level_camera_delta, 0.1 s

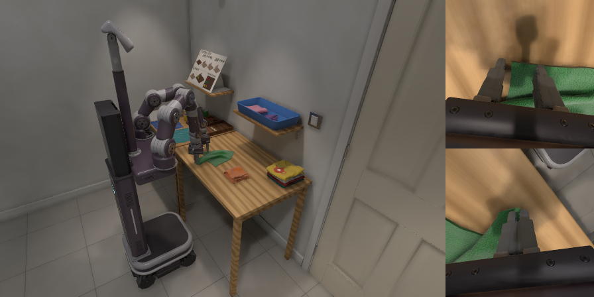R -159 923 1413, 0 100 8, -100 0 -1, 4. L -117 934 1561, 6 100 -3, 97 -5 22, 41. Base. Camera 951, 1 50 86, 100 -2 0

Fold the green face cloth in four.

R500500500500500500496 L500502501 B500500500
